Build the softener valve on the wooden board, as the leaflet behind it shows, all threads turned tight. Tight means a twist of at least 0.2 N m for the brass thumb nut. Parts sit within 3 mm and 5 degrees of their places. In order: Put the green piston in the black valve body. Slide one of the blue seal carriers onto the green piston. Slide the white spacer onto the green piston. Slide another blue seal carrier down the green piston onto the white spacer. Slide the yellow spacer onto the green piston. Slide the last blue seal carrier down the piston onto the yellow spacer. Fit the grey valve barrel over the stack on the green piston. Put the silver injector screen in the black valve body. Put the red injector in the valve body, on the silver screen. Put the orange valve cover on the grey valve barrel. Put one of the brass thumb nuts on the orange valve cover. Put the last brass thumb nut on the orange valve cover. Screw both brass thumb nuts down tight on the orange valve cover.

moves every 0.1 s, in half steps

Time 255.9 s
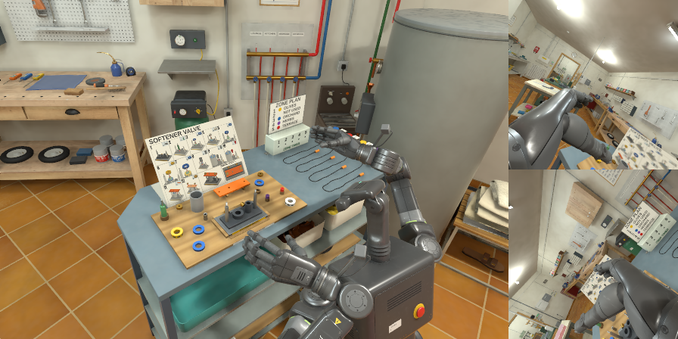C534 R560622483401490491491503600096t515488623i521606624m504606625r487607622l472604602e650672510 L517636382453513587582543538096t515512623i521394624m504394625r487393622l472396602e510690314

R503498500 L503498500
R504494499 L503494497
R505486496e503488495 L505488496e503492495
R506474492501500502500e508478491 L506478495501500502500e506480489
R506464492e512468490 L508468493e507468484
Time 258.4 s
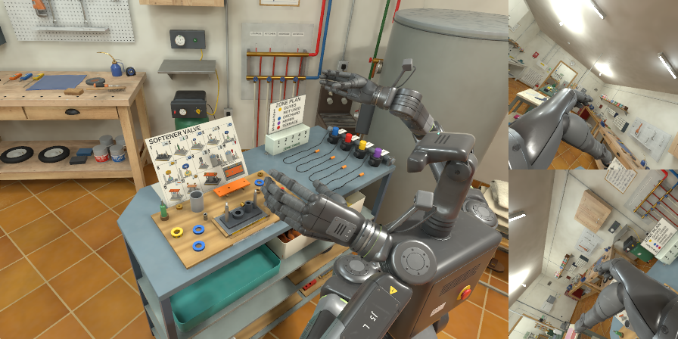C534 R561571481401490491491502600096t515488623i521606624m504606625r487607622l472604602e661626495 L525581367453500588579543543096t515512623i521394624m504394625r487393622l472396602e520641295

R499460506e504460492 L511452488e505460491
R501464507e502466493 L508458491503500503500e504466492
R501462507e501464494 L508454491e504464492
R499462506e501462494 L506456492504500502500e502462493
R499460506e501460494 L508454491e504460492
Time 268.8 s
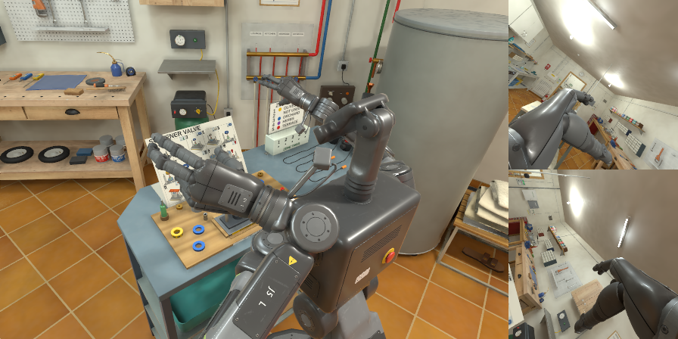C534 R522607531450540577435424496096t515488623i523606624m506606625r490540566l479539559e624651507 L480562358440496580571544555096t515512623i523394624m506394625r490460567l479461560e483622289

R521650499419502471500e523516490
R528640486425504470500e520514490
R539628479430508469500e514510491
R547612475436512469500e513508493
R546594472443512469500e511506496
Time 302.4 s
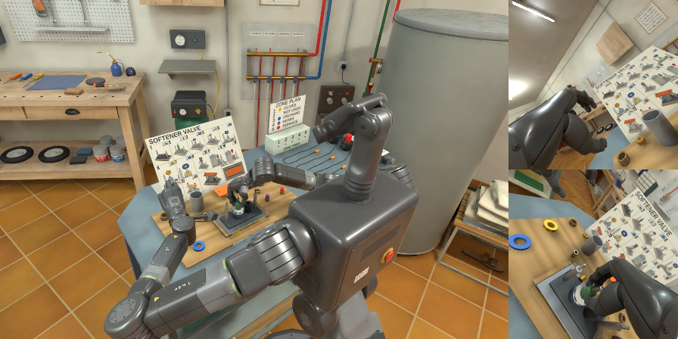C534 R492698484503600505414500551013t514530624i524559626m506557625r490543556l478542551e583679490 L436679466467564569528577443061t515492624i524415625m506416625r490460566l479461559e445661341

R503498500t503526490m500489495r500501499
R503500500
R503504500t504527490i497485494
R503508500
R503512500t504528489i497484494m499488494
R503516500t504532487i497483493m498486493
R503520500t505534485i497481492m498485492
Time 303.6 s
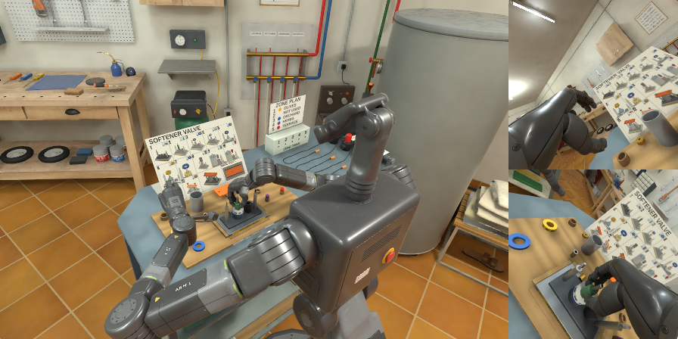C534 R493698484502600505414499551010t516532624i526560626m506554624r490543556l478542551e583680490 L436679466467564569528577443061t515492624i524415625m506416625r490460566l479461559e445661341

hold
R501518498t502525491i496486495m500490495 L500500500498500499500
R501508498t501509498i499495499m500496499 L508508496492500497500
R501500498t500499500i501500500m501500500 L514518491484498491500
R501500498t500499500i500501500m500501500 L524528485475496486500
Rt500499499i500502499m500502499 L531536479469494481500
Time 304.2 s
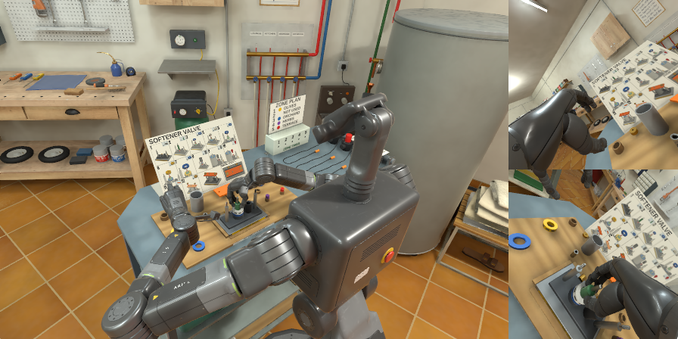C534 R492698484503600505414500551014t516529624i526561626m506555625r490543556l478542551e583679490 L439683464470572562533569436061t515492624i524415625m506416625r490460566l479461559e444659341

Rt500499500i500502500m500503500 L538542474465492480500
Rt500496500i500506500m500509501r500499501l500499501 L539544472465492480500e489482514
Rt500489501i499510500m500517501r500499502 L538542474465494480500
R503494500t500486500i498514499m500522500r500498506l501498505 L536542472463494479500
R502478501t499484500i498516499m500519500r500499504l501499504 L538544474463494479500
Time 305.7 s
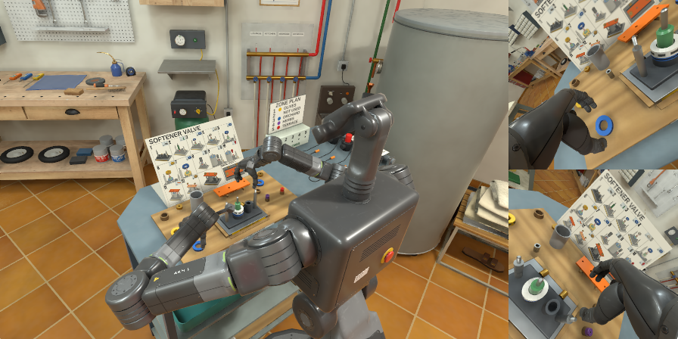C534 R501690509502600503422500562061t515508624i524585626m506585625r490541565l478539559e591673498 L458709447500600500557500418061t515492624i524415625m506416625r490460566l479461559e442658353

R538540602499516502500r500500501
R539540600499516502500
R539540600499516502500
R537538599499516502500
R536540595499514502500
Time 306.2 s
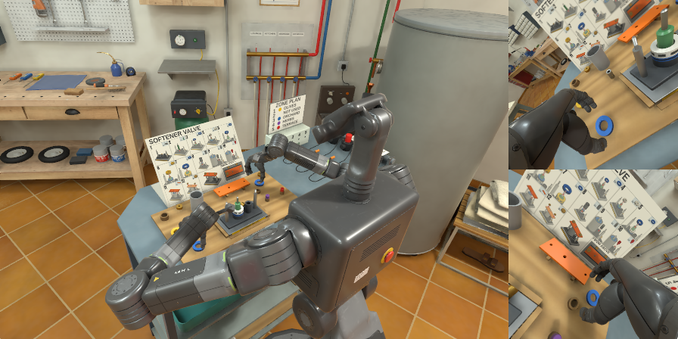C534 R510700535501600500431501573061t515508624i524585626m506585625r490540566l478539559e600674499 L458709447500600500557500418061t515492624i524415625m506416625r490460566l479461559e442658353

R527544573500512503500
R519544547502508501500
R510528520
R504508505
hold
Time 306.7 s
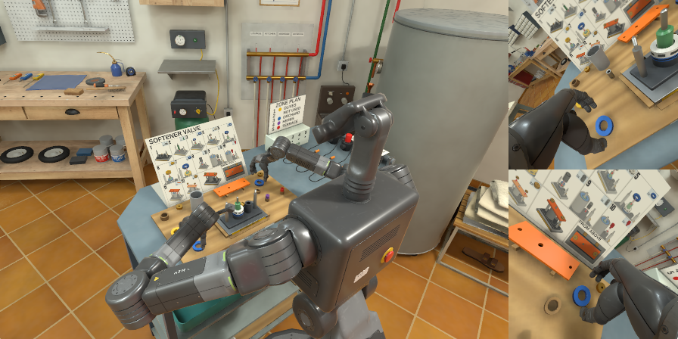C534 R514709546500600500435500576061t515508624i524585626m506585625r490540566l478539559e602675498 L458709447500600500557500418061t515492624i524415625m506416625r490460566l479461559e442658353

R501498498
hold
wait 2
R500496497 L500498500
hold
R500498497
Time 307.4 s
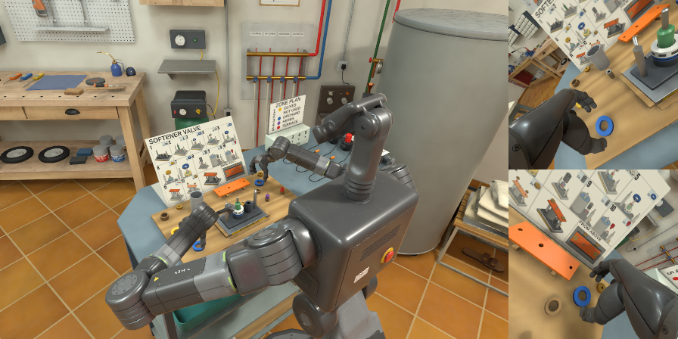C534 R514709546500600500435500576061t515508624i524585626m506585625r490540566l478539559e602675498 L458709447500600500557500418061t515492624i524415625m506416625r490460566l479461559e442658353

L501498498
hold
hold
L501512498t500495500i500505500m500505500
L502526497
L504534498t500495500i500505500m500505500e504508501
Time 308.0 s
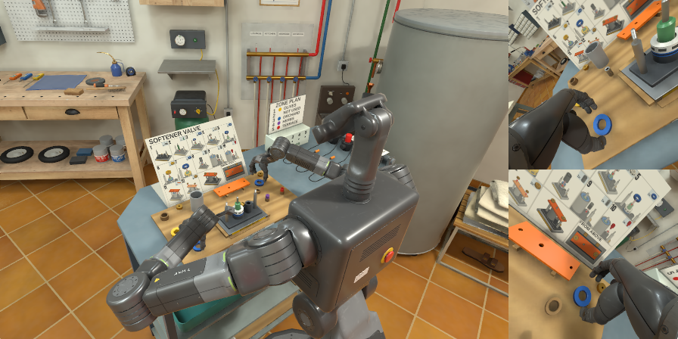C534 R514709546500600500435500576061t515508624i524585626m506585625r490540566l478539559e602675498 L458713447500600500557500418053t515488624i524420625m506420625r490460566l479461559e442659353

L503532500t500496500i500505500m500505500
L501524498t500496500i500505500m500505500
L501516498t500496500i500505500m500505500
L501506498t500496500i500505500m500505500
Li500505500m500505500
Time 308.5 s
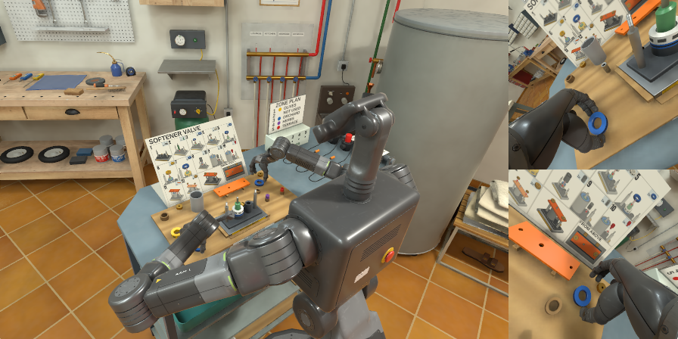C534 R514709546500600500435500576061t515508624i524585626m506585625r490540566l478539559e602674498 L458717447500600500557500418043t515485624i524426626m506427625r490460566l479461559e443660353

Lt500495500i500506500m500505500
Lt500495500i500506500m500505500
Lt500499500i500506500m500500499
L502502497t500498500i500502500m500501500
L502486497t501491499i499504499m500503499
L502462497t501485498i499507498m500507498r500500497l500500498
L501426498t501481497i499509498m500509498
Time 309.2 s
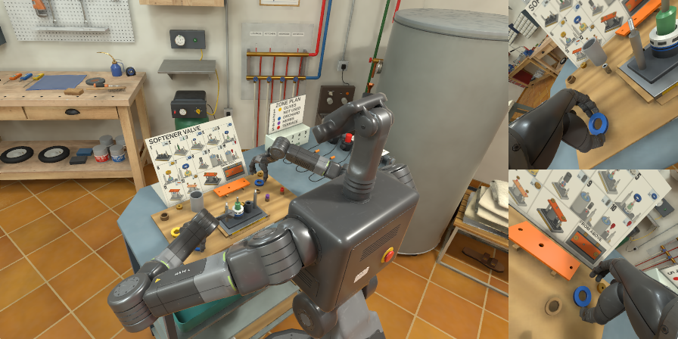C534 R514709546500600500435500576061t515508624i524585626m506585625r490540566l478539559e601674498 L458714447500600500557500418038t515484625i524430626m506430625r490460565l479461559e442659353

L504402501t501482497m499508498r500500497l501500497
L510398507500502500500i499509498m499509498r500500497
L519408517500506500500l501499498e487470530
L533426533500512500500r500500497l500500498e490478550
L548440546499516502500
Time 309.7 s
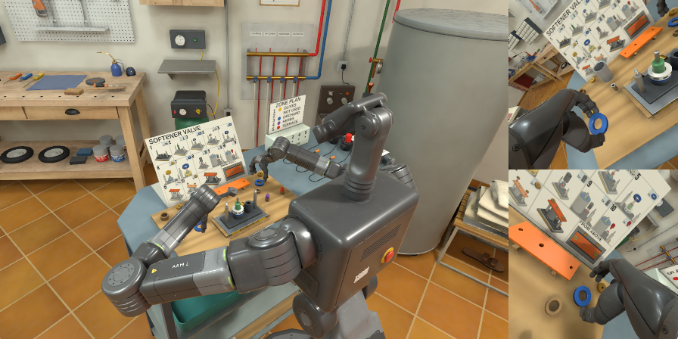C534 R514709546500600500435500576061t515508624i524585626m506585625r490540566l478539559e601674498 L462691451500600501554501416037t514483625i525431626m506431626r490460560l479460555e439652359

L561458562499520502500i498509498m500508497r500500497l500500498
L571468575500526500500
L579476581500528500500
L582480583500528500500r499499498l500499499
L581480582500528500500e527494599
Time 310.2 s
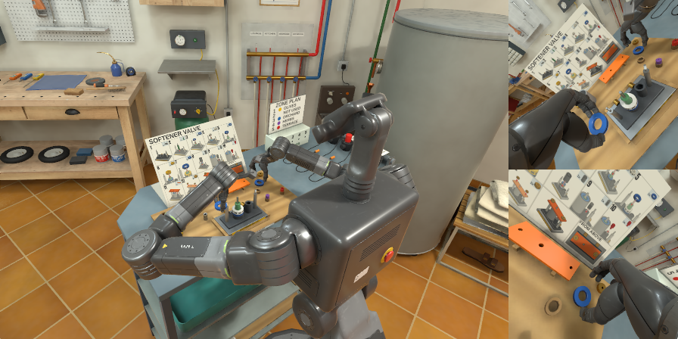C534 R514709546500600500435500576061t515508624i524585626m506585625r490540566l478539559e602675498 L479684469499600500534500406037t514483625i524431626m506431625r490460558l479460553e442653384

L578482580501528498500e531490591
L561496562501522498500r500498499l500499499
L539514538503514500500
L518516516
hold
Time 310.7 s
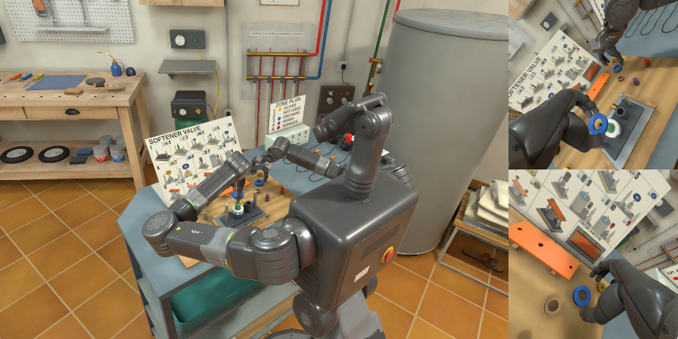C534 R514709546500600500435500576061t515508624i524585626m506585625r490540566l478539559e602675498 L492684483500600500518500402037t514483625i524431626m506431625r490457556l478459551e448653398

L500498497500500500500
hold
hold
L500504500
L500514500500500503500
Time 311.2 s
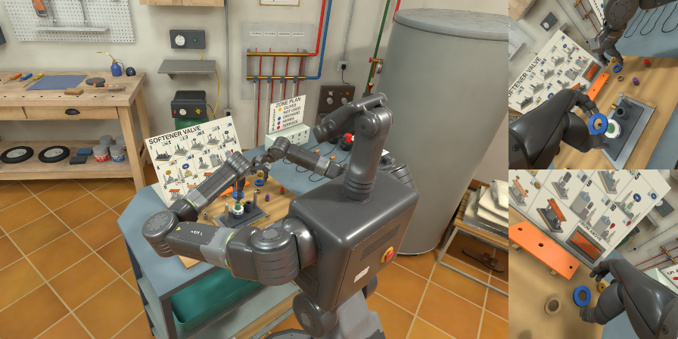C534 R514709546500600500435500576061t515508624i524585626m506585625r490540566l478539559e602675498 L492685483500600500518500402037t514483625i524431626m506431625r490457556l478459551e448654399

L501532498
L501548498
L500558497
L500556497
L500540497
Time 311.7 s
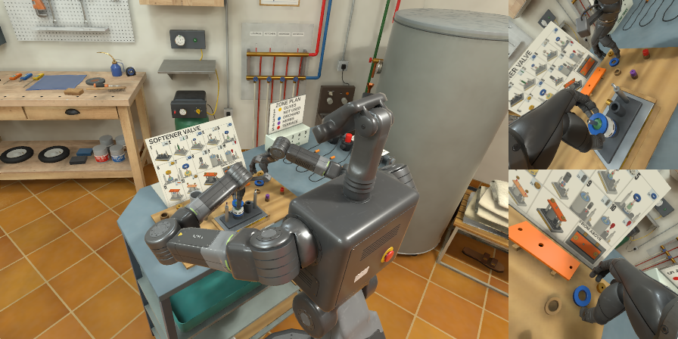C534 R514709546500600500435500576061t515508624i524585626m506585625r490540566l478539559e602675498 L492697484498600500518500402037t514483625i524431626m506431625r490457556l478459551e450660397

L501524498
L501510498
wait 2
Lt501491499i499504499m500504499
L501496498t500501500i500501500m500501500
Li500499500m500499500
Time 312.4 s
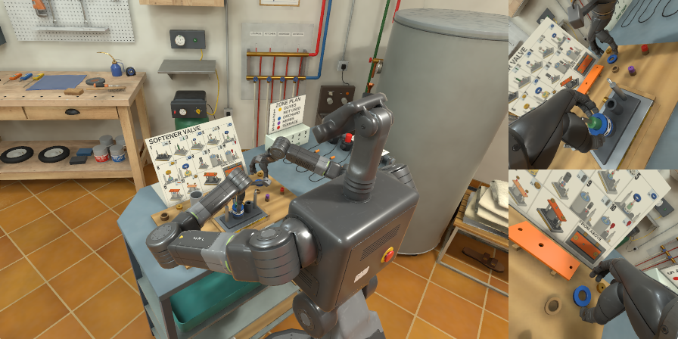C534 R514709546500600500435500576061t515508624i524585626m506585625r490540566l478539559e602675498 L492700484498600500518500402040t514485625i524430626m506430626r490457556l478459551e450661396

Lt500501500i500498500m500498500
Lt500501500i500497500m500498500
L500494497t500502500i500497500m500497500
L500478497t501507500i500490500m500490500r500500503l500501501
L500458497t501508500i500488500m500487500r500501504l501502505
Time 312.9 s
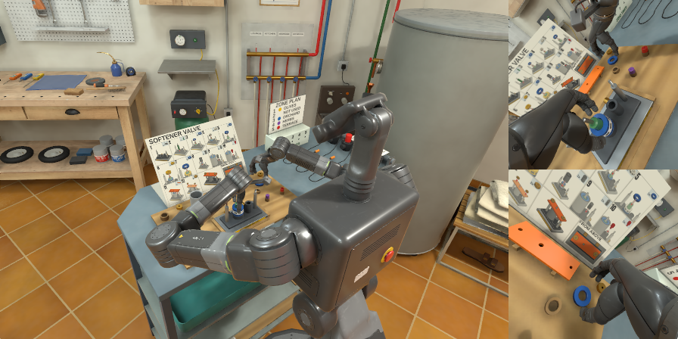C534 R514709546500600500435500576061t515508624i524585626m506585625r490540566l478539559e602675498 L492697484498600500518500402053t514490625i524422626m506422626r490458558l478459552e450661396

L498434496t501505500r500502507e490464510
L492422494500498500500t501500500l500501503e487456510
L477428490500496500500r500499503l500500502
L462452484500492500500m501500500r500500502l500500502
L443482476500488500500r500500502
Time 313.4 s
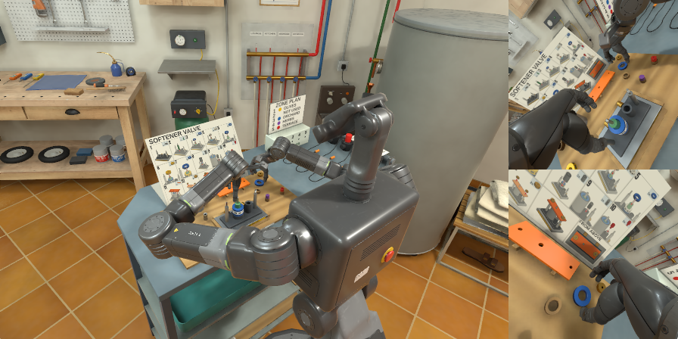C534 R514709546500600500435500576061t515508624i524585626m506585625r490540566l478539559e602675498 L487682482498600500522501402061t515491625i524415626m506415626r490459564l478461557e447652396

L427506470500484500500r500501502l500500502
L413528466500482500500
L407538464501480498500
L402544460501478498500l501500501e483506427
L404544461500478500500
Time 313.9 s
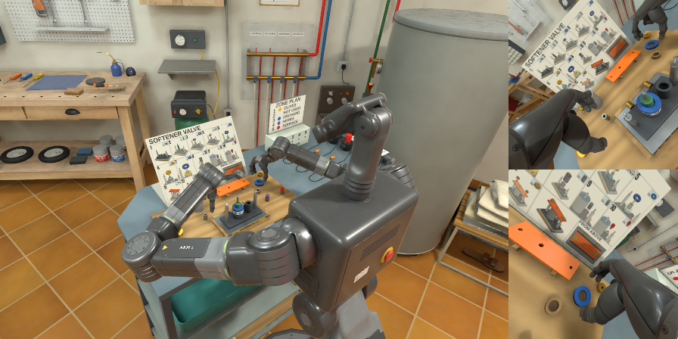C534 R514709546500600500435500576061t515508624i524585626m506585625r490540566l478539559e602675498 L464691473499600500539500408061t515491625i524415626m507415626r490460566l479461559e442654380

L405542463500480500500
L405544463500480500500
L404544461500478500500
L410542464500480500500
L428544473500484500500
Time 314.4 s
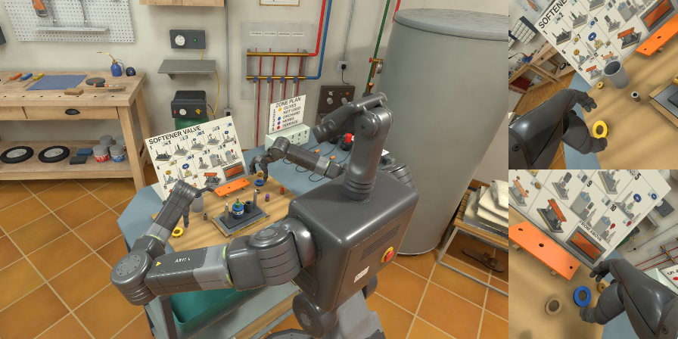C534 R514709546500600500435500576061t515508624i524585626m506585625r490540566l478539559e602674498 L439702464500600500554500416061t515491625i524415626m507415626r490460566l479461560e440656366

L453544482502490501500
L482530491
L495510496500498500500
hold
hold
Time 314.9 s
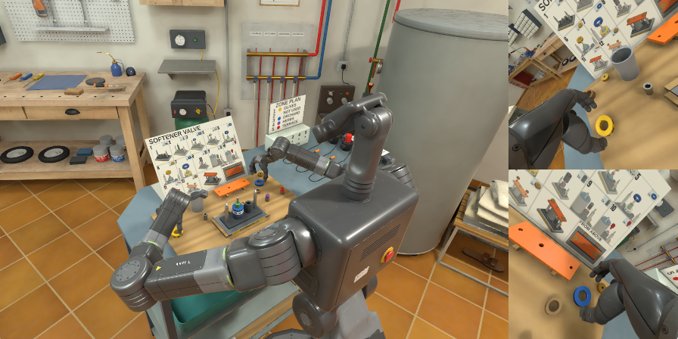C534 R514709546500600500435500576061t515508624i524585626m506585625r490540566l478539559e602674498 L435708462500600500557500418061t515491625i524415626m507415626r490460566l479461560e441657363

hold
hold
L501512498t500498500i500502500m500503500
L503528500t500496500i500504500m500505500e502506501
L504540498m500505500
L503536500502500501500t500496500i500504500m500506500
